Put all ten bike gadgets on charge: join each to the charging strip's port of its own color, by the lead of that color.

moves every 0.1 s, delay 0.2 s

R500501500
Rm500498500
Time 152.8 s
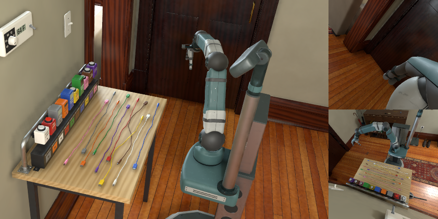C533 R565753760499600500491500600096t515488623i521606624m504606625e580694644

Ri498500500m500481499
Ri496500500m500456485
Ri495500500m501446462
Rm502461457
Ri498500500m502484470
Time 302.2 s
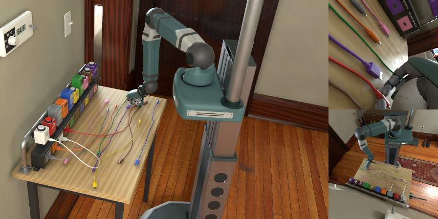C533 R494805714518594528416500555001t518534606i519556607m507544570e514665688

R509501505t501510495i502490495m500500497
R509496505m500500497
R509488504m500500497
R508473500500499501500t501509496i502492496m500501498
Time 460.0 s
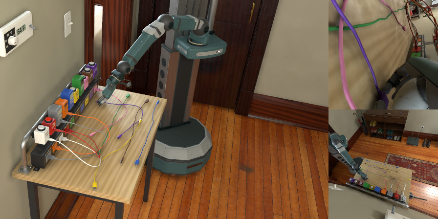C533 R444804713447584509484500401006t517532606i518562607m507543568e525708789

Rt500501500i500498500
R500501500t501503499i501496499
Rt501507497i501492497m500501499
Rt501510495i502490495m500501498
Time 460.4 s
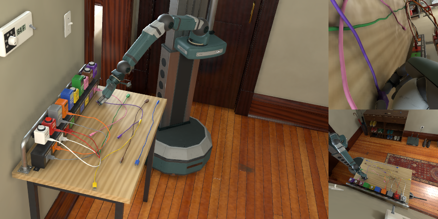C533 R444804713447584509484500401005t517532606i518562607m507543568e525708789

Rt501510496m500500497
R500498501500500500500i502490495m500500497
R499492501500501499500m500500497
R497484501500503496500m500501498
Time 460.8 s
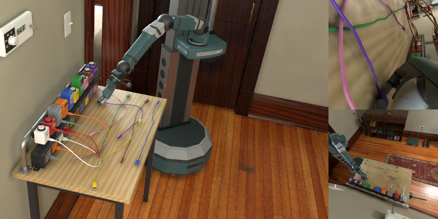C533 R444804713447584509484500401005t518533606i518561607m507544566e525708789

R494478502499507492500
R491479503499508491500
R489487504499507494500
R491495503
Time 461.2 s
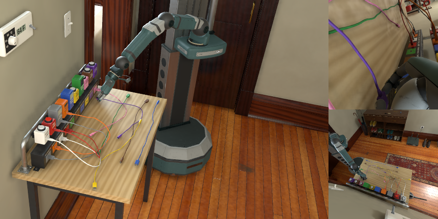C533 R443798713454588512477501403005t518533606i518561608m507545563e525706790

R495499502
hold
hold
hold
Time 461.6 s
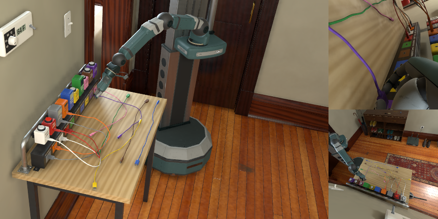C533 R440796714458590513473502404005t518533606i518561608m507545563e524707791

R499501500500499502500
R498501501499498504500
R497502501499496507500
R496502501499495508500
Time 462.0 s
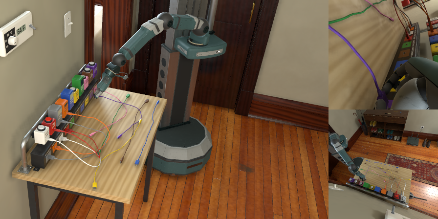C533 R440796714456589513474501403005t518533606i518561608m507545563e524707791

R496502502500497507500
R495501502
R495500502500500502500
R495500501500500501500
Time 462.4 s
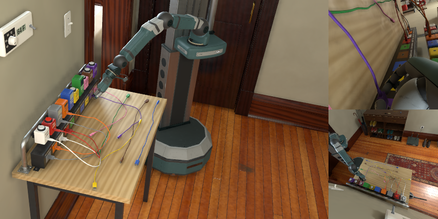C533 R438797715447584509479498402005t518533606i518561608m507545563e524706791

hold
hold
hold
hold
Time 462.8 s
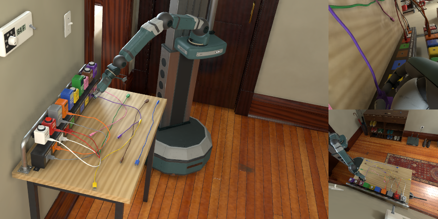C533 R437797715446584509479497402005t519533606i518561607m507545563e523707791

hold
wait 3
R498500501t501516492i503484491
R496500502t502523486i505478485
R494500502500501500500
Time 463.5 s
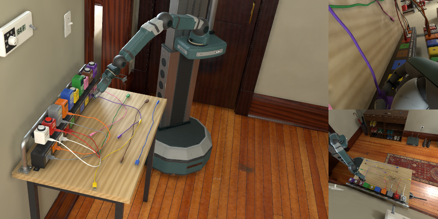C533 R436797715446584509479497402005t519533606i518561607m507545563e523707791

R493501503i505477484
R493501503t501524485
R495501502
R497501502
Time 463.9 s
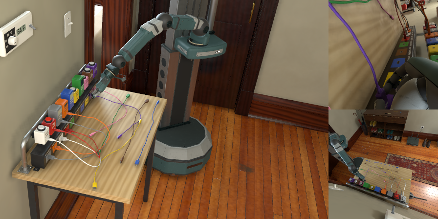C533 R435797715446584509479497402005t519533606i518561607m507545563e523708791

hold
hold
hold
hold
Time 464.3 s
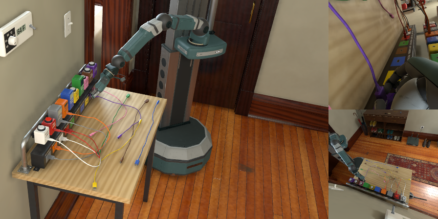C533 R434797716446584510479497402005t519533606i518561608m507545563e522708791

hold
hold
hold
hold
hold
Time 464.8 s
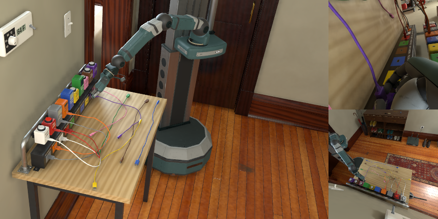C533 R434797716446584510479497402004t519534606i518561608m507545563e522708791

hold
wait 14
R498501501
hold
hold
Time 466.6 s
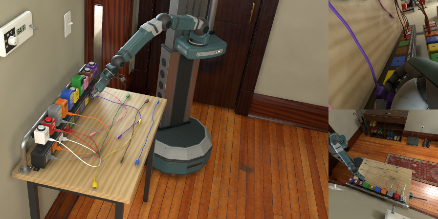C533 R434797716446584510479497402004t519534606i518561608m507545563e522708792

hold
hold
hold
R498500500
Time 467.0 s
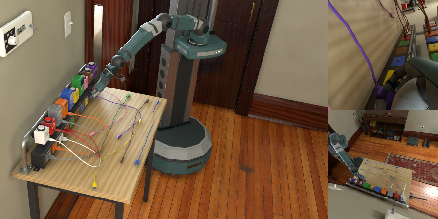C533 R434797716446584510479497402004t518534606i518561608m507545563e522709791

hold
hold
Rt502522487i505478485m500500499
Rt501518490i504481488
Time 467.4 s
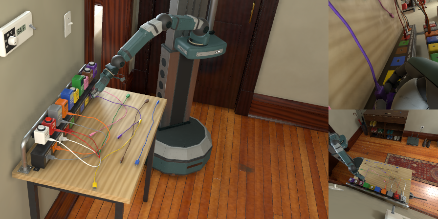C533 R434797716446584510479497402004t518534606i518561608m507545563e522709791

Rt500515492i503484490
Rt500513493i503485492
Rt500512494i502487493
Rt500510495i501488493
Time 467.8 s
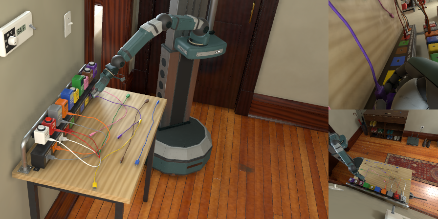C533 R434797716446584510478497402005t518533606i519561608m507545562e522709791

Ri501488494
hold
Rt500509496i501489495
hold
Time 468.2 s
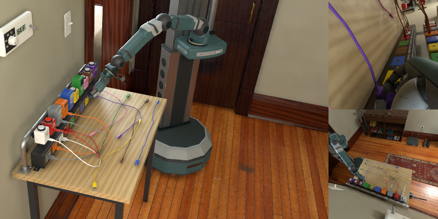C533 R434797716446584510478497402005t518533606i519561608m507545562e522709791

Rt500515493i502485491m500500501
Rt502522487i504478485
Rt502524486i502478484
Rt503524485i501478484
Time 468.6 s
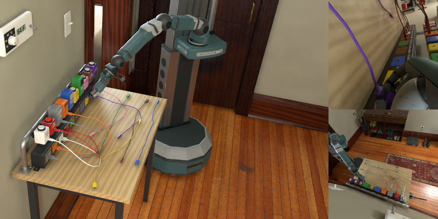C533 R434797716446584510478497402005t518533606i521560608m507545563e522709791

hold
Ri504477483
hold
hold
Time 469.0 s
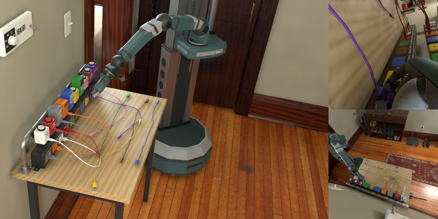C533 R434797715446584510479497402005t516533607i519560608m507545563e522709791

R497500502
R496500502500501500500
R495500502
R494500502
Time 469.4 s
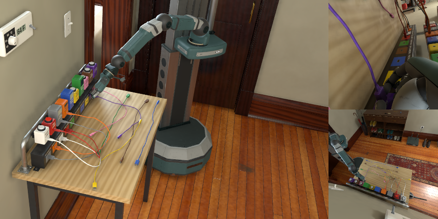C533 R434797715446584510479497402005t517533607i519560608m507545563e522709791

hold
hold
R497501501
hold
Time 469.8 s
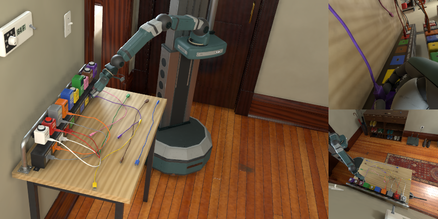C533 R433796716446584510478497402005t519533607i519560608m507545563e522710792

Rt501519489i503482488
Rt500507497i501493497
Rt500499500i500501500
Rt499497500i499503500
Rt499494500i499505500
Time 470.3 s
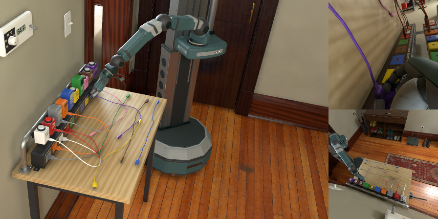C533 R433796716446584510478497402005t519533606i519560608m507545563e522710792

hold
Rt500498500
R499501500
hold
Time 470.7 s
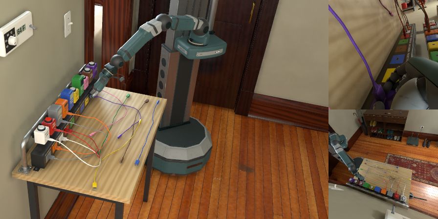C533 R432796716446583510478497402012t519528606i518565608m506545563e522710792

R500501499
R501500499
R501500499500500499500
R501500499
R503500499
R505501498
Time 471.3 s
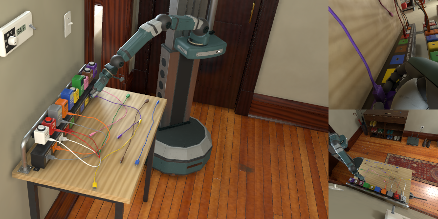C533 R433797716446584510478497402012t519528606i518566608m507545563e522710792

R509501497500499500500m500499503
R513502497500498500500t499500500m500499507
R514501497m500499507
R512502498500499500500m500500506
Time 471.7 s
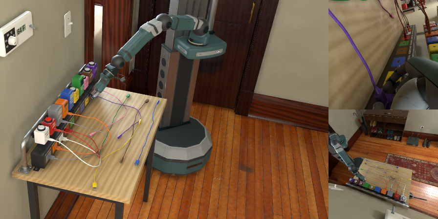C533 R435797715446584509479497402012t519528606i518566608m507544564e523709791

R507501499i499500500m500500504
R502500500
Rm500500502
hold
